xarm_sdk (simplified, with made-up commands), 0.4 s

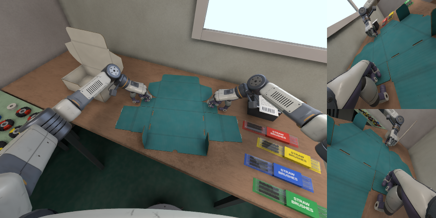R 610 -245 -2, 3 10 -99, 25 96 11, 13, tips 17 27 106, 17 66 108, 6 43 74, -10 40 67, -21 39 60. L 637 144 -3, 1 -11 -99, -10 99 -11, 13, tips 17 -27 106, 17 -66 108, 6 -43 74, -10 -40 66, -21 -39 60. Base. Head 3 50. Camera 126 4 565, 64 3 -77, 5 -100 0
right.set_servo_cartesian([609.6, -245.4, -2.4, 173.9, -0.1, 165.7])
right.set_gripper_position(111)
right.move_thumb(17.1, 27.2, 106.3)
right.move_index(17.3, 66.2, 107.8)
right.move_middle(6.4, 43.4, 74.4)
right.move_ring(-9.9, 40.0, 66.6)
right.move_little(-21.4, 39.2, 59.9)
left.set_servo_cartesian([636.9, 144.4, -2.7, -173.8, 0.1, -174.1])
left.set_gripper_position(114)
left.move_thumb(17.3, -27.0, 105.9)
left.move_index(17.3, -66.3, 107.5)
left.move_middle(6.3, -43.3, 73.9)
left.move_ring(-9.7, -40.2, 66.0)
left.move_little(-21.2, -39.1, 59.8)
base.move(0.0, 0.0, 0.0)
head.move(2.9, 50.4)

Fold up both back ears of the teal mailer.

right.set_servo_cartesian([610.4, -234.1, -5.7, 174.0, -0.1, 165.7])
right.set_gripper_position(113)
right.move_thumb(17.7, 27.8, 106.1)
right.move_index(17.1, 66.2, 108.1)
right.move_middle(6.3, 43.5, 74.5)
right.move_little(-21.1, 39.2, 60.0)
left.set_servo_cartesian([636.5, 133.7, -6.9, -174.0, 0.1, -173.9])
left.move_thumb(17.5, -27.1, 106.7)
left.move_index(16.8, -66.2, 107.6)
left.move_middle(6.3, -43.4, 74.1)
left.move_little(-20.6, -39.3, 59.8)
head.move(3.1, 50.4)
